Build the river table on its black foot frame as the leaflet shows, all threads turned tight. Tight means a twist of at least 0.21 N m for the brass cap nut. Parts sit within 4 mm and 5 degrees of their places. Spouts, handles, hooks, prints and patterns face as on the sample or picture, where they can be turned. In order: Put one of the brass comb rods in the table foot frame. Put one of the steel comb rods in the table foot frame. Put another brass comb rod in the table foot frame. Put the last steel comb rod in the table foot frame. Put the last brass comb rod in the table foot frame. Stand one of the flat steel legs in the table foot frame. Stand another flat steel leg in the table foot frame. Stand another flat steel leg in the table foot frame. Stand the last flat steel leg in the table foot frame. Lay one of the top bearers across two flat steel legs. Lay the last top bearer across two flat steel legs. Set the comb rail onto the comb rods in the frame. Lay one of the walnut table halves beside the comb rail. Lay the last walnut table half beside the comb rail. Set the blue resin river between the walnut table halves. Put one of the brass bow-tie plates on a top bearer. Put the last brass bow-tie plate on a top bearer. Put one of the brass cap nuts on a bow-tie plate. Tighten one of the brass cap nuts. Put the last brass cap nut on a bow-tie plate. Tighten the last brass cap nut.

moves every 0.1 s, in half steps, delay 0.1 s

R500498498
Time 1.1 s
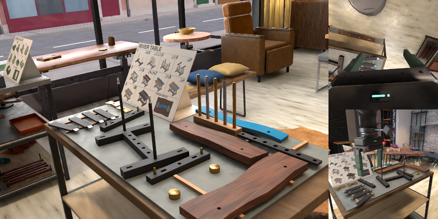C520 R327547542500600500417500556110e308457457

B503499498
B512497492
B523494485
B534491478
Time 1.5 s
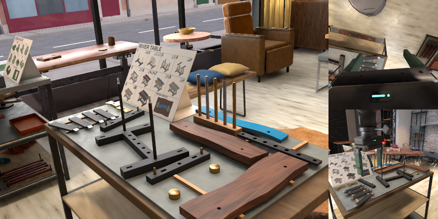C520 R331547543500600500418500557110e310457458

B543489471
B551486466
B557484463
B560483460
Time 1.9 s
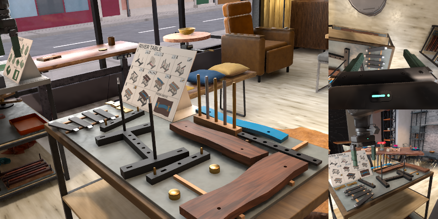C520 R359547553500600500423500564110e327457469

B561483458
B561483459
B558484462
B553485465
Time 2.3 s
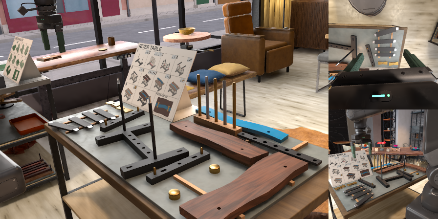C520 R402547564500600500433500574110e362457486

B546487469
B538490474
R497498496 B528493481
B517496489
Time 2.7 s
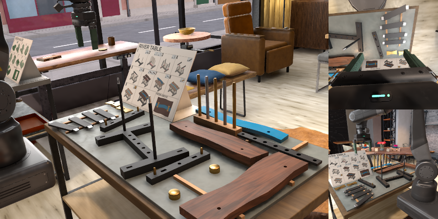C520 R427547566500600500439500580110e380457492

B506498496
hold
hold
hold
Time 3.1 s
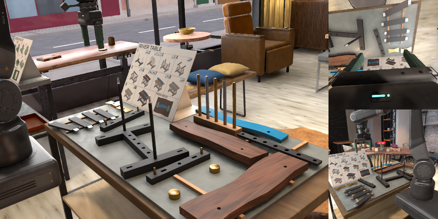C520 R428547566500600500440500580110e382457492

hold
hold
hold
R511492492500500500460
R528486487500500500460
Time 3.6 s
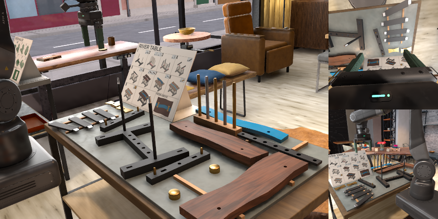C520 R429547566500600500440500580110e383457492

R553490477500500500460
R572498470
R588504466500500500460
R595510463500500500460
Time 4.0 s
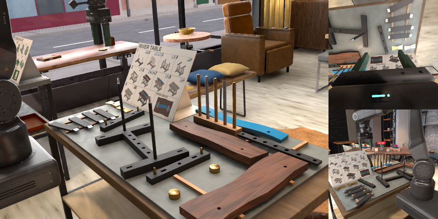C520 R442545561500600500440500580060e388458494

R599512460
R599514460500500498500
R597516460
R597518460
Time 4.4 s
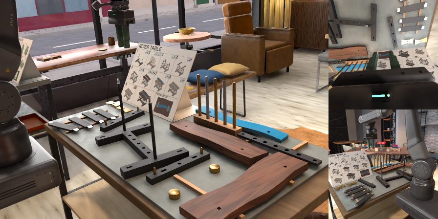C520 R461548554499600500440500580030e395460497

R597518460
R595518461
R595518461
R595518461
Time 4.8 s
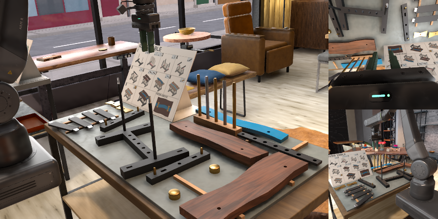C520 R483552545499600500440500580030e408464500

R595520461
R595520463
R595520463
R595522463
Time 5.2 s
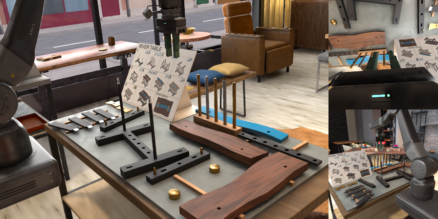C520 R508557536499600500440500580030e427475502

R595522461
R595524461
R593524463
R591526463
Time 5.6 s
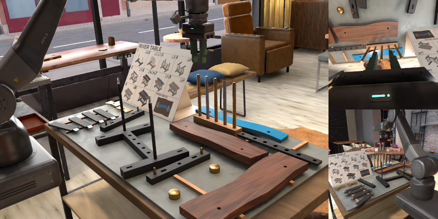C520 R527562528499600500440500580030e440484503

R588528466
R580530469
R559530477
R538526484
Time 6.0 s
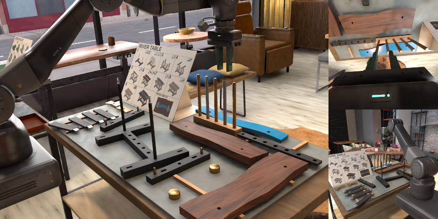C520 R548570520499600500440500580030e459505502

R519518491
R504514497
hold
R496500503
